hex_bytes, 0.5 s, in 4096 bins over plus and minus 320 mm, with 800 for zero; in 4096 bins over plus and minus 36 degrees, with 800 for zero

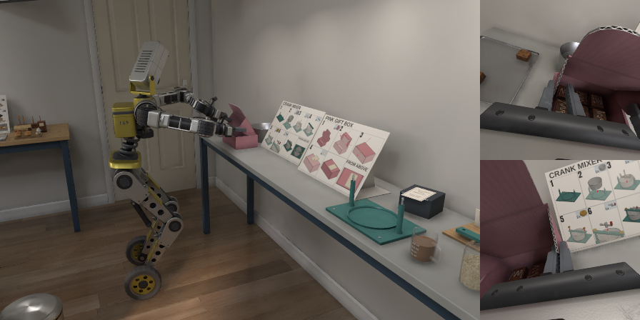R 17 518 2187, 92 12 36, 36 3 -93, 3. L -74 493 2352, 80 46 39, 46 -4 -89, 22. Base. Camera 632, 0 31 95, 100 1 0

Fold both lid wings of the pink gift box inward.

800800800800800800F2C9B686A5F83D06EAB8CA5D800800800
